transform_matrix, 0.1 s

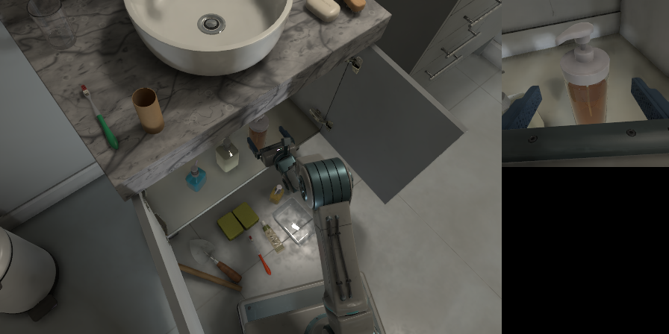R 732 8 393, 93 16 -34, 17 -99 0, 109. Camera 128 266 1496, 41 -15 -90, -24 -97 5
matrix: 0.331 0.171 0.928 0.732 0.062 -0.985 0.159 0.008 0.942 0.004 -0.337 0.393; gripper: 0.109

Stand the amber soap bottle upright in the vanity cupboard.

matrix: 0.332 0.172 0.928 0.700 0.062 -0.985 0.160 0.003 0.941 0.004 -0.338 0.411
